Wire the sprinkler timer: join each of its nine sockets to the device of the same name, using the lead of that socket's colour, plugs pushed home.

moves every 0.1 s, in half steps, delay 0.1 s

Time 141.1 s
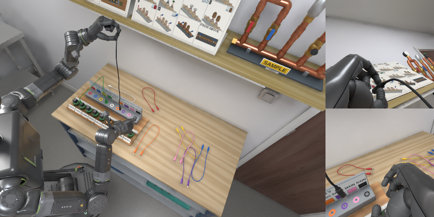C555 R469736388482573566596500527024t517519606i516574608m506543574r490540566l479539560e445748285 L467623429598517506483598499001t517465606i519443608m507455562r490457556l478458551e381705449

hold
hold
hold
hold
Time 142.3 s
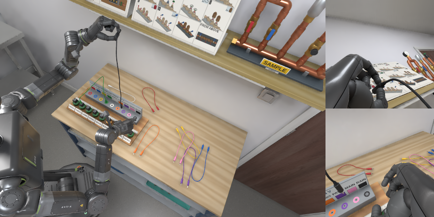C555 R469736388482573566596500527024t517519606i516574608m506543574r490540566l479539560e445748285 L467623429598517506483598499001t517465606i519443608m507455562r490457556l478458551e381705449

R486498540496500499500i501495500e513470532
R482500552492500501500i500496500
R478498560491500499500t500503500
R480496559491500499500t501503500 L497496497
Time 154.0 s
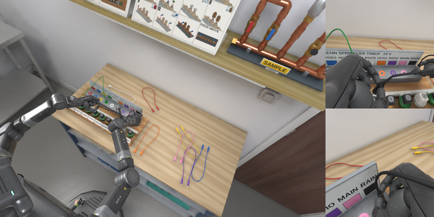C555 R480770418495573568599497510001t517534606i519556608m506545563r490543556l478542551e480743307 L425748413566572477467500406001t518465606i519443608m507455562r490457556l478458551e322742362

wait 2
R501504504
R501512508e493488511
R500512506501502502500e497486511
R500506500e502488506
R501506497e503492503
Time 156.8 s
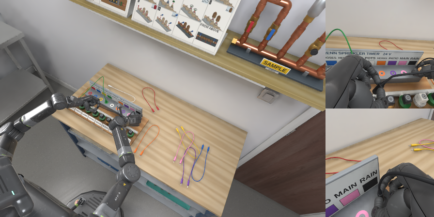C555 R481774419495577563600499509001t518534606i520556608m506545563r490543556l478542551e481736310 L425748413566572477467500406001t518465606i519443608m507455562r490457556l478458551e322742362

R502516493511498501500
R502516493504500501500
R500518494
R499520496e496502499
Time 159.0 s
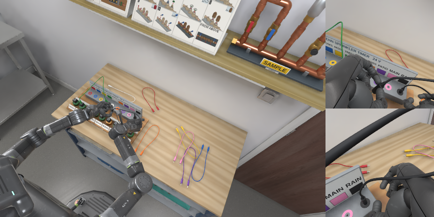C555 R482764405491573568599498516013t518527606i518567608m506543573r490541562l478540557e496738300 L450744406578562508513497401001t517465606i519443608m507455562r490457556l478458551e347753362

R522464440501468502500r500500502e575484433 L568490476501464489500
R522470438501464502500r500500502l501500501e572484426 L560502476501468491500
R522474438501464502500e567484421 L544520475502472493500t502495498i501505497
R520472439500464500500r500500502e562478419 L528538476501480496500
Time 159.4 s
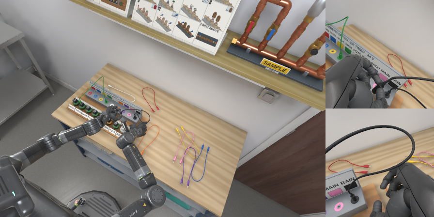C555 R486757393475573564593499538013t517527606i517567608m506543574r490541565l479540559e511736286 L464744402578557527536495407001t517465606i519443608m507455562r490457556l478458551e367757357

R519472437500464500500l500499501 L514558479501488496500
R520472439501464502500 L501568485e487528475
R520474439501464502500 L494572489e478526478
R520474441501464502500 L492560496e480520483
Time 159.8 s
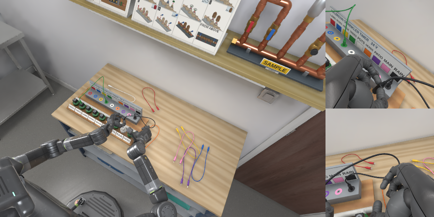C555 R490752380459572556580499560013t517527606i517567608m506543574r490540566l479539560e522731269 L467756398577555533543494410001t518465606i519443608m507455562r490457556l478458551e371762351

R521474443498464501500 L495546497e487516485
R520476445498466501500 L496532499e493510492
R514476453501472502500 L497520499e496504495
R508484466501480502500
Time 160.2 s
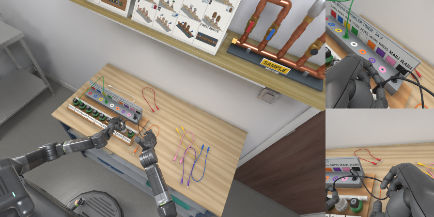C555 R494747368446572544563500578013t517527606i517567608m506543574r490540566l479539560e529723254 L466765398577555533543494410001t518465606i519443608m507455562r490457556l478458551e367766348

R504488480500486500500
R501494489
R499498496
L497498499500498500500
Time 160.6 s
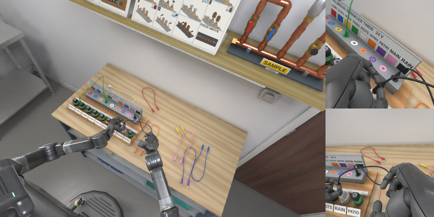C555 R495745364443572539556500583013t517527606i517567608m506543574r490540566l479539560e530720249 L466766398577555533543494410001t518465606i519443608m507455562r490457556l478458551e367766348

hold
L497498499
hold
hold
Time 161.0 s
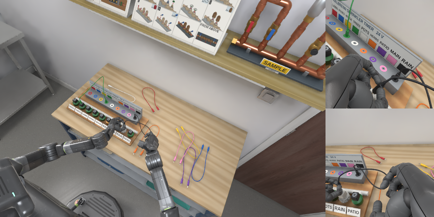C555 R495745364443572539557500582013t517527606i517567608m506543574r490540566l479539560e530720249 L466766398577555534543494410001t518465606i519443608m507455562r490457556l478458551e367766347

R494498502 L494498502
hold
hold
L496498499
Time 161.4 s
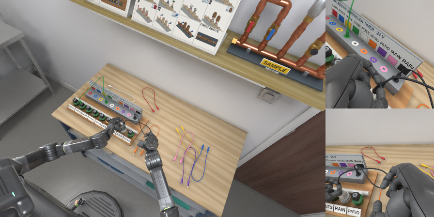C555 R495746364443572539557500582013t517527606i517567608m506543574r490540566l479539560e530720249 L466766398577555534544494410001t518465606i519443608m507455562r490457556l478458551e367766348

hold
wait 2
L497502499502500499500
L497506499504502501500
L497508499505502503500
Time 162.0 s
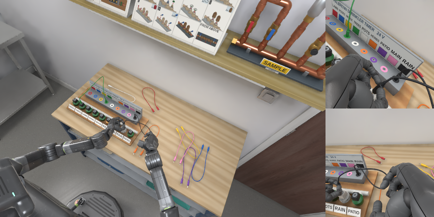C555 R495746364443572539557500582013t517527606i517567608m506543574r490540566l479539560e530720249 L466767398577554534543495410001t518465606i519443608m507455562r490457556l478458551e367766347

L497506499504500501500
L497506499
L497506499
L497504499
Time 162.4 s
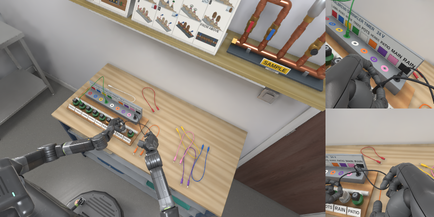C555 R495746364443572539557500582013t517527606i517567608m506543574r490540566l479539560e530720249 L466768398576554535543498410001t518465606i519443608m507455562r490457556l478458551e366767347

L497502499
hold
L497500499
Li500506497
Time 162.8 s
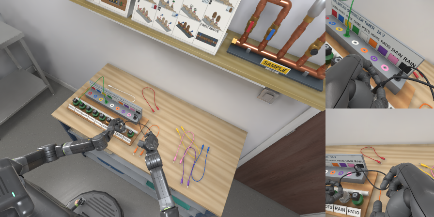C555 R495746364443572539557500582013t517527606i517567608m506543574r490540566l479539560e530720249 L466769398576554535543498410001t518465606i519443608m507455562r490457556l478458551e366767346

Lt501494497i501507496
Lt500492496i501508495
L496500499499500503500t501490495i502510494
L492500496498500507500t501489495i502511493
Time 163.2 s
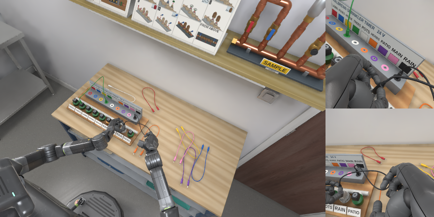C555 R495746364443572539557500582013t517527606i517567608m506543574r490540566l479539560e530720249 L466769398576554535543498410001t518465606i518443608m507455562r490457556l478458551e366767346

L489500493497500509500
L489500493497500509500
L490502495
L492502496499500503500t500489494
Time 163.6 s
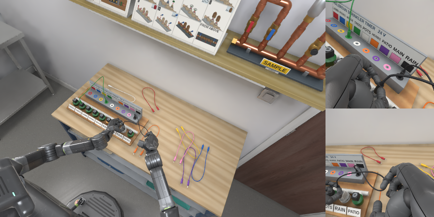C555 R495746364443572539557500582013t517527606i517567608m506543574r490540566l479539560e530720249 L464769397573559534543499410001t519465606i518443608m507455562r490457556l478458551e366767347

hold
hold
hold
hold
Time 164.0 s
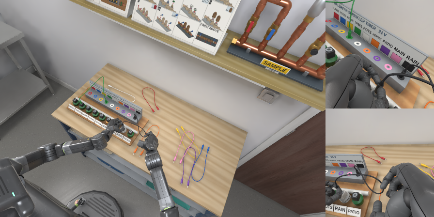C555 R495746364443572539557500582013t517527606i517567608m506543574r490540566l479539560e530720249 L464769397573560534543499410001t519465606i519443608m507455562r490457556l478458551e366766347

L497500497
L497502497502500499500t500485491i503516489m500500501
L497506497508500497500t501481488i504519486
L497510497511500496500t501480488
L497516497t501479487i504520485
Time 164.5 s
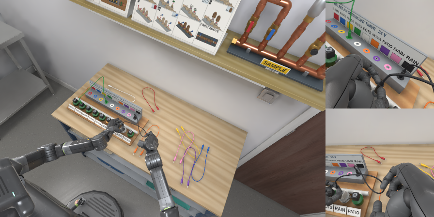C555 R495746364443572539557500582013t517527606i517567608m506543574r490540566l479539560e530720249 L464769397573558535543501410001t519465606i519443608m507455563r490457556l478458551e365767347

L499518498m500500499
L500518500e496500501
L499522498
L499522498498500501500
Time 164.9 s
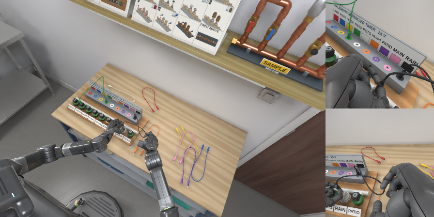C555 R495745364443572539557500582013t517527606i517567608m506543574r490540566l479539560e530720249 L464771397574556538543503410000t520464606i519443608m507455563r490457556l478458551e365767346

L499522496t499481489
hold
R498498501 Lt499481488i504520486
hold
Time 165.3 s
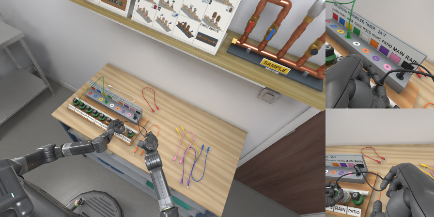C555 R495745364443572539557500582013t517527606i517567608m506543574r490540566l479539560e530720249 L465772397574555538543504410000t521463605i519443608m507455562r490457556l478458551e365768346

hold
hold
L497516497t499482490i504520487
L497508499498500501500t499491496i501510495
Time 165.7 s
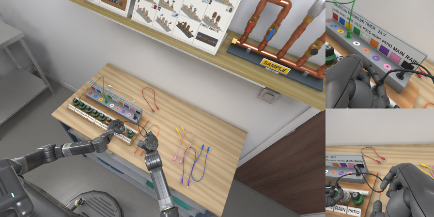C555 R495745364443572539557500582013t517527606i517567608m506543574r490540566l479539560e530720249 L465772397574555538543504410000t522463605i519443608m507455562r490457556l478458551e365768346

L498498501500500500500t500501500i500501500
L497492499i500499500
L497486499497500499500t500502500
L497478499496500499500i500498499
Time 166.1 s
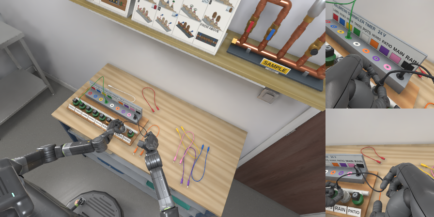C555 R495745364443572539557500582013t517527606i517567608m506543574r490540566l479539560e530720249 L464771397574556538543504410001t521465605i518441608m507455562r490457556l478458551e365768346

L497472499496500499500t500501500
L497474497496500499500
L497480497t499500500i500499500m500501503r500501502l500501501
L497488499498500501500t498500500m500501507r500503503l501503503
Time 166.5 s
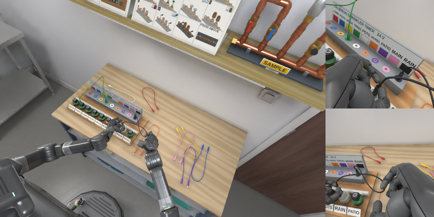C555 R495745364443572539557500582013t517527606i517567608m506543574r490540566l479539560e530720249 L464767397574557536543501410003t521466605i518440608m507455562r490457556l478458551e366767347

Lt497501501m500501509r500502506l501502505
Lr500501504
Lt498501501m499500505l500500502
Lr500500502l500500502
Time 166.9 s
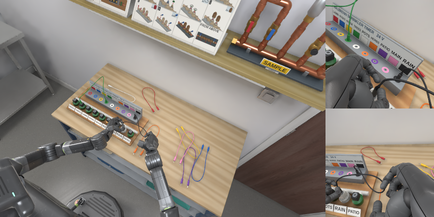C555 R495745364443572539557500582013t517527606i517567608m506543574r490540566l479539560e530720249 L464766397574557535543500410004t519467606i518439608m507457571r490459561l479461555e366766348

Lt499496500i500505500m500500502r500500505l500500504
L498500501t501492497i501507497m500499500r500500503l500500503
L499502503t500499500i500502500m500500501r500500503l500500502
Lt501497498i501504498m500499500r499500500
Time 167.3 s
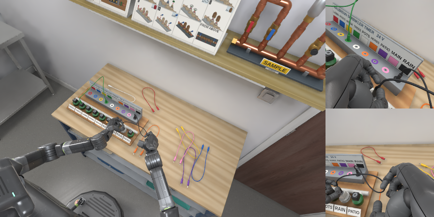C555 R495745364443572539557500582013t517527606i517567608m506543574r490540566l479539560e530720249 L464766397574557535543500410000t518464606i518443607m506457573r490460565l478461559e366766348

L497502499t501488493i502512493m500500498r500500498l501500498
L495504497t502481488i504518488m500500497r500500497
L495510497t501485491i502515491m500500497r500500497l501499497e492500503
L493514498t500490495i500510495m500500497r500500497l501499497
